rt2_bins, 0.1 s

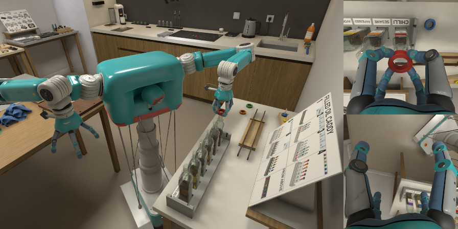R 332 -392 1140, 0 0 -100, 0 100 0, 126, tips 0 -73 123, 72 0 123, 0 72 123, -72 0 123. L 372 260 1074, 0 0 -100, -97 25 0, 36, tips 0 23 123, 24 0 123, 0 -26 123, -25 0 123. Base. Camera 974 -358 1627, -72 40 -57, 50 87 -2

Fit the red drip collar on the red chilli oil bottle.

0 128 128 128 128 128 128 0 128 128 128 128 128 128 128 128 128 128 128 128 128 128 125 128 128 128 213 128 128 128 128 128 128 128 128 128 128 128 128 128 128 128
